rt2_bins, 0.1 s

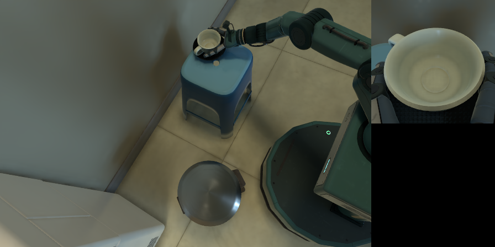R 690 -218 503, 88 31 -36, 33 -94 -1, 106, tips 0 -63 122, 10 62 123, -10 62 123. Camera 349 351 1357, 27 -23 -93, -86 -50 -12

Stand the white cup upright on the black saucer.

0 127 128 128 128 128 128 0 128 128 128 128 128 128 128 128 128
